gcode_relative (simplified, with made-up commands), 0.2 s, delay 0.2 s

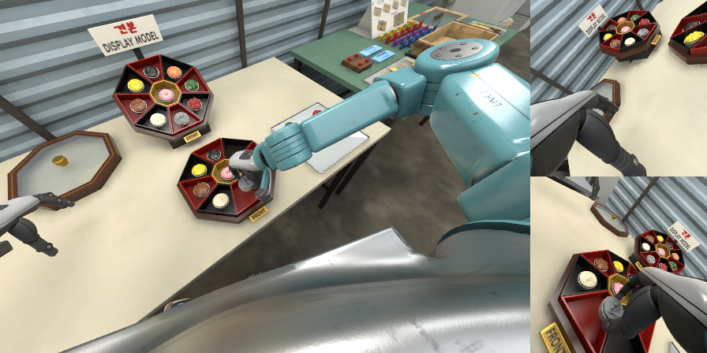R 396 -57 84, 1 0 -100, 80 61 0, 26, tips 15 18 124, 15 74 125, 7 45 62. L 407 391 102, 0 0 -100, -100 5 0, 96, tips 15 12 123, 21 -105 124, 4 -105 125. Base. Head -19 57. Camera 124 -22 528, 51 -17 -84, -32 -95 0

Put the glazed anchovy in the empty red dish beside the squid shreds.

T1 G91 G1 X-0.9 Y1.6 Z-0.4 A-0.1 B-0.1 C0.3 S10.7
